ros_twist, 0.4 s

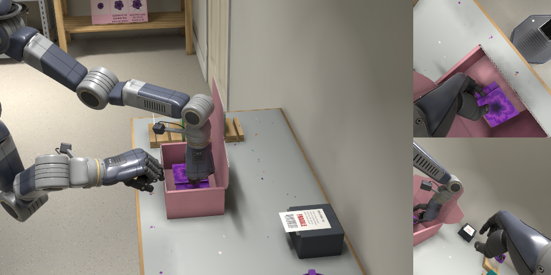R 456 -281 252, 60 16 -79, 76 20 62, 9, tips 15 29 124, 15 63 125, 6 44 75, -10 40 66, -22 39 60. L 569 -1 75, 1 69 -72, 0 72 69, 10, tips 15 -29 124, 15 -65 126, 6 -44 73, -10 -40 65, -21 -40 58. Base. Camera 426 -1377 1041, 11 84 -53, 99 -13 0

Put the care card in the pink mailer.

right_twist: {linear: {x: 0.000, y: 0.000, z: 0.000}, angular: {x: 0.00, y: 0.00, z: 0.00}}
right_gripper: {position: 0.009}
right_thumb: {thumb_x: 0.000, thumb_y: 0.000, thumb_z: 0.000}
right_index: {index_x: 0.000, index_y: 0.000, index_z: 0.000}
right_middle: {middle_x: 0.000, middle_y: 0.000, middle_z: 0.000}
right_ring: {ring_x: 0.000, ring_y: 0.000, ring_z: 0.000}
right_little: {little_x: 0.000, little_y: 0.000, little_z: 0.000}
left_twist: {linear: {x: -0.017, y: 0.096, z: 0.132}, angular: {x: -0.08, y: -0.36, z: 0.40}}
left_gripper: {position: 0.010}
left_thumb: {thumb_x: 0.000, thumb_y: 0.000, thumb_z: 0.000}
left_index: {index_x: 0.000, index_y: 0.000, index_z: 0.000}
left_middle: {middle_x: 0.000, middle_y: 0.000, middle_z: 0.000}
left_ring: {ring_x: 0.000, ring_y: 0.000, ring_z: 0.000}
left_little: {little_x: 0.001, little_y: 0.003, little_z: 0.004}
cmd_vel: {linear: {x: 0.000, y: 0.000}, angular: {z: 0.000}}
